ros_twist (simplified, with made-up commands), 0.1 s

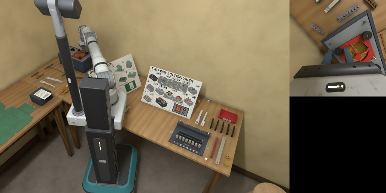R 728 341 944, -1 -1 -100, -63 78 0, 37. Base. Camera -963 -294 2012, 73 3 -68, 8 -100 5

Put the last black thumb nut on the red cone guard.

twist: {linear: {x: -0.007, y: -0.006, z: 0.097}, angular: {x: 0.00, y: 0.00, z: 0.00}}
gripper: {position: 0.037}
cmd_vel: {linear: {x: 0.000, y: 0.000}, angular: {z: 0.00}}
